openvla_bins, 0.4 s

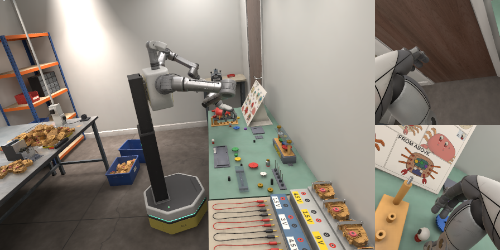R 339 -43 1911, 21 91 36, 91 -4 -41, 48, tips 13 18 134, 26 83 136, 7 83 135, -11 43 71. L 180 -339 2391, 15 91 38, -89 29 -35, 104, tips 6 38 115, 25 -142 112, 7 -143 113, -11 -143 109. Base. Camera 807, -15 -91 -38

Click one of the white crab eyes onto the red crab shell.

128 138 133 124 103 119 87 129 133 128 128 123 128 128 124 128 128 128 128 128 128 128 128 128 128 255 128 128 128 128 128 128 128 128 128 128 128 128 128 128 128
